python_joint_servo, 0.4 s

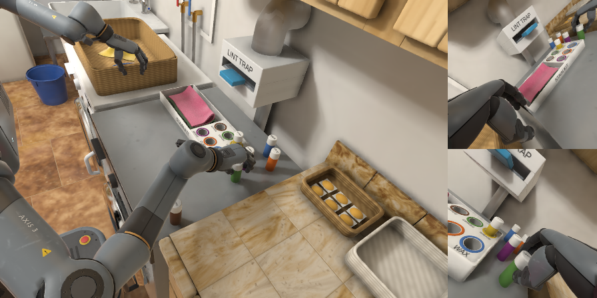R joints 26 68 -46 113 5 -45 76, 642 -252 71, 42 1 -91, 91 1 42, 28, tips 17 25 123, 26 70 125, 6 69 124, -14 65 121. L joints -16 102 7 139 60 -39 47, 498 265 148, 13 -4 -99, -94 31 -13, 45, tips 16 -16 124, 26 -77 125, 6 -77 124, -15 -77 121. Torso joints 631. Base. Camera 254 -660 668, 45 57 -69, 85 -52 13
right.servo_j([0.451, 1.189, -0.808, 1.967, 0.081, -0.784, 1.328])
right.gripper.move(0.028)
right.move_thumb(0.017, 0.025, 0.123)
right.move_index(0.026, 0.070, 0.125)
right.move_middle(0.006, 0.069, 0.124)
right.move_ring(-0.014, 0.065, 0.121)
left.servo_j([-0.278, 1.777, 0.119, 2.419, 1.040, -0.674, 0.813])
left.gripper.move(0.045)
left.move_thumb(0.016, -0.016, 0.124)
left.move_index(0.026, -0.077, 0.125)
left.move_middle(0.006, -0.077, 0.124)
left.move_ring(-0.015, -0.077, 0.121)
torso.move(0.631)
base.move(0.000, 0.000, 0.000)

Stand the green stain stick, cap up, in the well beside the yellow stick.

right.servo_j([0.610, 1.194, -0.839, 2.037, 0.244, -0.904, 1.256])
right.gripper.move(0.013)
right.move_thumb(0.018, 0.035, 0.121)
right.move_index(0.025, 0.061, 0.124)
right.move_middle(0.006, 0.067, 0.124)
right.move_ring(-0.014, 0.063, 0.121)
left.servo_j([-0.277, 1.779, 0.120, 2.417, 1.046, -0.673, 0.810])
left.move_thumb(0.016, -0.015, 0.124)
left.move_index(0.027, -0.077, 0.125)
left.move_ring(-0.015, -0.078, 0.121)
